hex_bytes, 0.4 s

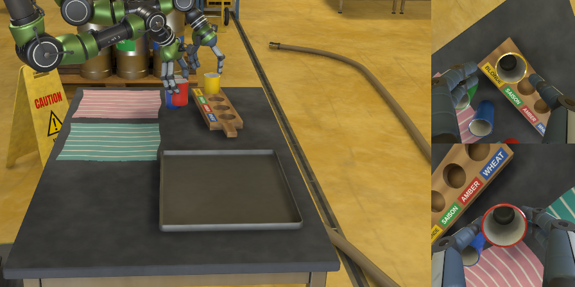R -98 619 1865, 23 97 -12, -47 0 -88, 48, tips 0 -32 145, 12 32 146, -12 33 146. L -14 617 2076, 10 98 17, 84 0 -54, 78, tips 0 49 145, 12 -47 146, -12 -47 146. Base. Camera 729, 1 40 92, 100 -2 0

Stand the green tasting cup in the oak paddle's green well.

A6C4D78447A57FF95CBCE80080080080080080080080080063057370F7BC6A9AAE615800800800800800800800800800800800800
